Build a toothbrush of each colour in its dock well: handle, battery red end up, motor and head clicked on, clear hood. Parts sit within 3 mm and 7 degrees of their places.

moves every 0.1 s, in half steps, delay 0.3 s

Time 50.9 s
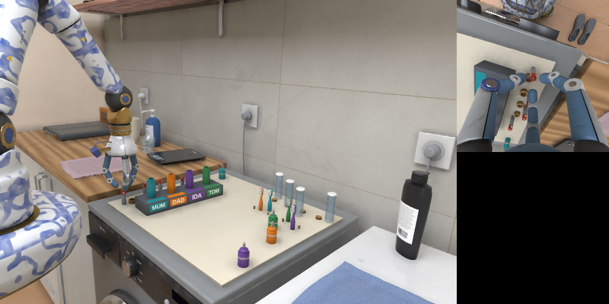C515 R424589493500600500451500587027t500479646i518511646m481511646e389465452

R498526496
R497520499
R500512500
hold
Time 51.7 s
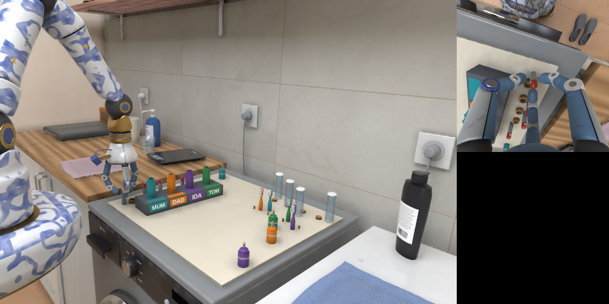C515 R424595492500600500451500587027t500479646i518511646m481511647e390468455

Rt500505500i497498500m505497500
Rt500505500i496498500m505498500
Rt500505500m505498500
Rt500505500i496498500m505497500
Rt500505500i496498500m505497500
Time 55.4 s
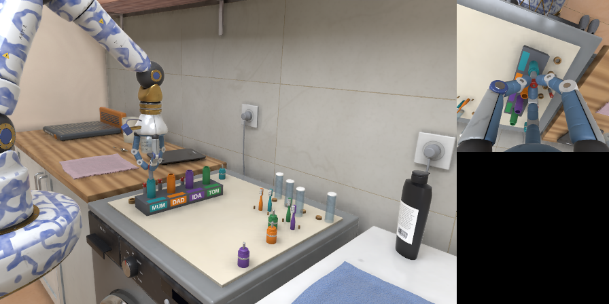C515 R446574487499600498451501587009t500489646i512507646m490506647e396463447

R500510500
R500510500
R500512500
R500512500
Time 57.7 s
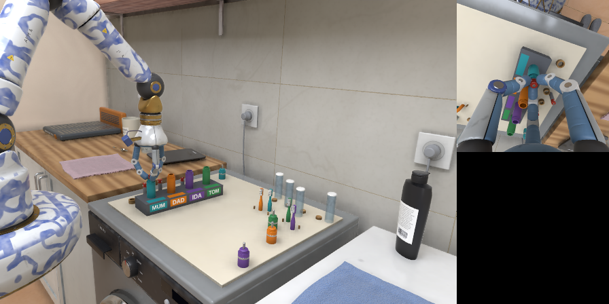C515 R446580487499600498451501587012t500487646i514508646m488507647e398465450

Ri504502500
hold
hold
hold
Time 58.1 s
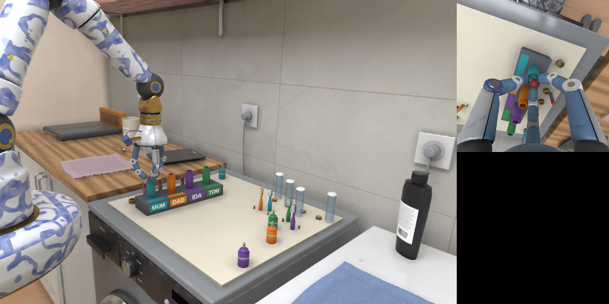C515 R446580487499600498451501587025t500480646i518510646m483510646e398465450

R500484500
R501470502
R495464513
R486470528502498499500
R476486553502494499500
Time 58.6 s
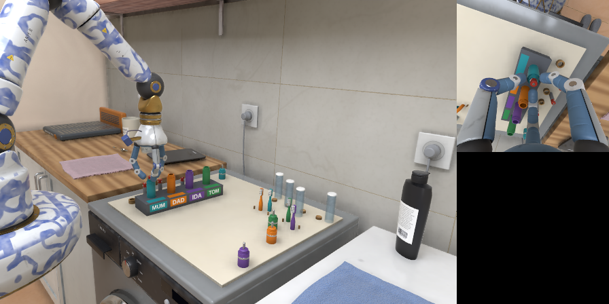C515 R446578487499600498451501587027t500479646i519511646m481511647e397464448

R466504570502490499500
R464528576502490499500
R467546568502492499500
R478556548
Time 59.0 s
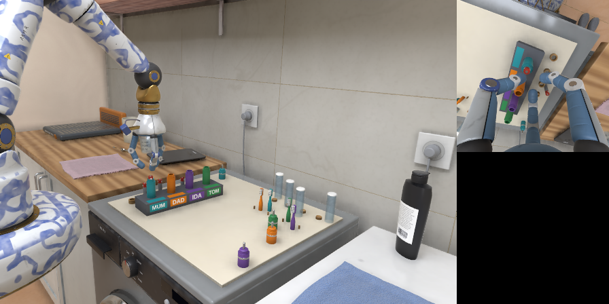C515 R443574495500600499449501586027t500479646i519511646m481511647e395465450

R486556526503498501500e500530538
R495546509503498501500
R498532501
R500516500
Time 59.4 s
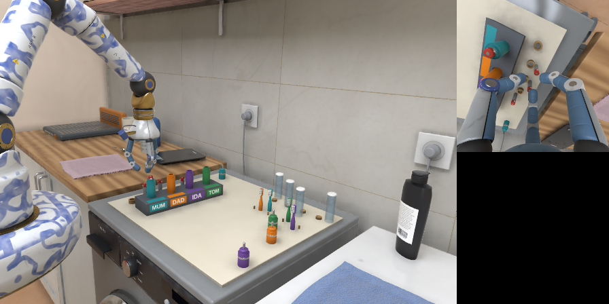C515 R437583507500600499445501583027t500479646i519511646m481511647e395472460

hold
hold
hold
hold
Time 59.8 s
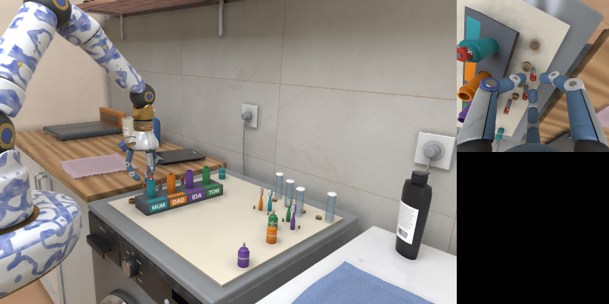C515 R436589508500600500444500583027t500479646i519511646m481511647e395474462

R502510499
R501522497
R501524497
R500520500
hold
R500504500
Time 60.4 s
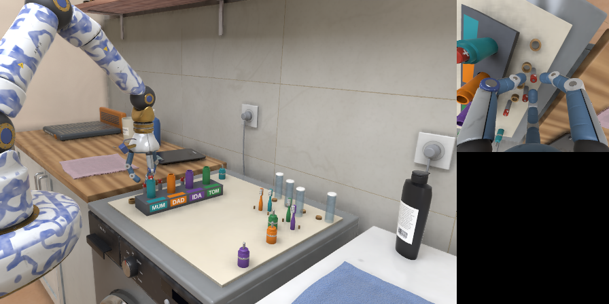C515 R436592508500600500444500583027t500479646i519511646m481511647e396475463

hold
Rt500504500i496498500m504497500
hold
Rm504497500
Rt500504500i496498500m505498500
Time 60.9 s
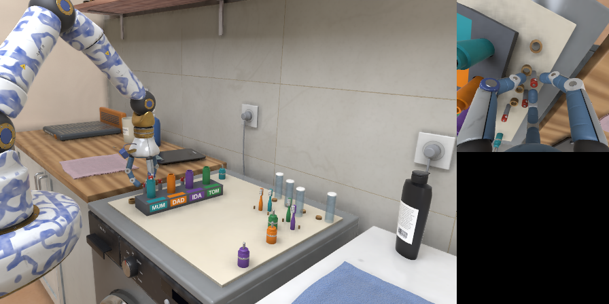C515 R437594508500600500444500583027t500479646i519511646m481511647e397476464

Rt500504500i496498500m505498500
Rm505498500
Rt500504500i496498500m505497499
Rt500504500i500500501m501499499
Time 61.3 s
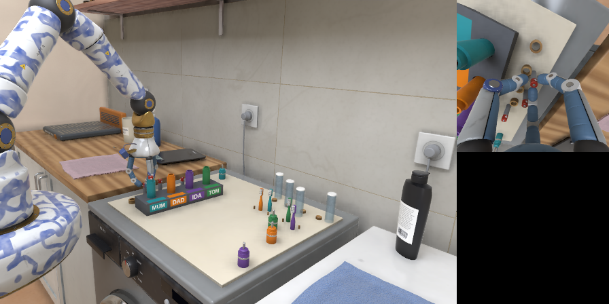C515 R437594508500600500444500583015t500485646i514508646m487508647e397476464

Rt500504501i500501500
Rt500501499i496498498m504498498
Rt500503498i491494495m509495496
Rt500506496i487492493m513493494
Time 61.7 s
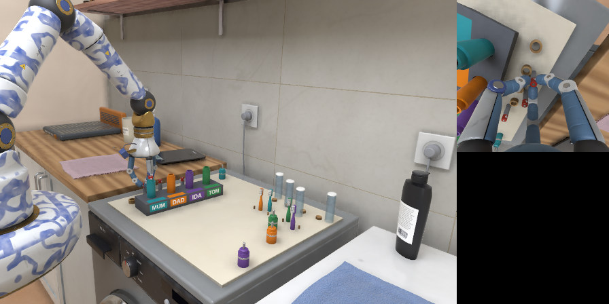C515 R436594508500600500444500583011t500488647i513507647m488507647e396476464

Rt500507496m512494494
hold
hold
R500482500
